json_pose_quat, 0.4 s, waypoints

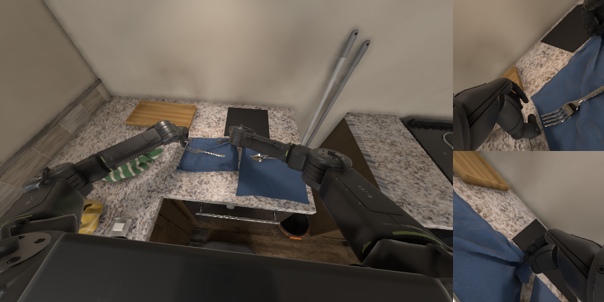R 626 29 946, 15 3 -99, 98 15 15, 0, tips 14 45 100, 17 50 106, 4 46 105, -10 41 103, -24 43 92. L 568 248 974, 4 1 -100, -100 -2 -4, 14, tips 14 -20 90, 14 -57 91, 5 -37 61, -8 -34 55, -18 -33 49. Base. Head 6 54. Camera 127 9 1542, 58 6 -81, 10 -100 0
{"right": {"position": [0.626, 0.029, 0.946], "rotation": [0.049, 0.651, 0.755, 0.059], "gripper": 0.000, "thumb": [0.014, 0.045, 0.100], "index": [0.017, 0.050, 0.106], "middle": [0.004, 0.046, 0.105], "ring": [-0.010, 0.041, 0.103], "little": [-0.024, 0.043, 0.092]}, "left": {"position": [0.568, 0.248, 0.974], "rotation": [0.018, -0.714, 0.700, -0.010], "gripper": 0.014, "thumb": [0.014, -0.020, 0.090], "index": [0.014, -0.057, 0.091], "middle": [0.005, -0.037, 0.061], "ring": [-0.008, -0.034, 0.055], "little": [-0.018, -0.033, 0.049]}, "base": [0.000, 0.000, 0.000], "head": [0.100, 0.948]}

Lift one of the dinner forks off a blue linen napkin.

{"right": {"thumb": [0.017, 0.064, 0.086], "index": [0.016, 0.028, 0.096], "middle": [0.004, 0.037, 0.100]}, "left": {"position": [0.551, 0.177, 0.951], "rotation": [0.014, -0.680, 0.733, -0.014], "gripper": 0.010, "thumb": [0.014, -0.023, 0.090], "index": [0.014, -0.054, 0.091], "middle": [0.005, -0.036, 0.062], "ring": [-0.008, -0.034, 0.056], "little": [-0.018, -0.033, 0.050]}}
